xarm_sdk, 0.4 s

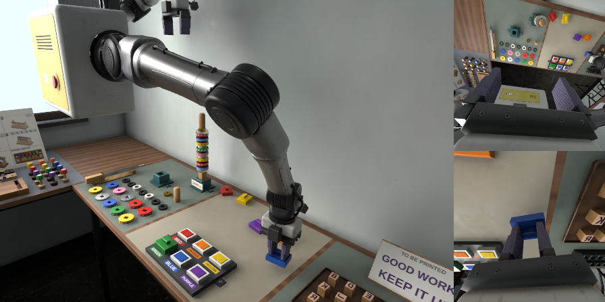R 258 -578 63, 0 -1 -100, 19 -98 1, 27. L 340 0 638, 0 0 -100, 0 -100 0, 94. Base. Camera -303 -949 583, 65 68 -34, 73 -69 2
right.set_servo_cartesian([258.3, -578.2, 62.9, 179.7, -0.1, 11.2])
right.set_gripper_position(244)
left.set_servo_cartesian([340.3, -0.3, 638.1, 179.9, 0.0, 0.0])
left.set_gripper_position(850)
base.move(0.0, 0.0, 0.0)

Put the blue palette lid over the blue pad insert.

right.set_servo_cartesian([194.7, -511.1, 79.8, 180.0, -0.1, 7.4])
right.set_gripper_position(199)
left.set_servo_cartesian([340.1, 0.2, 638.1, 180.0, 0.0, 0.0])
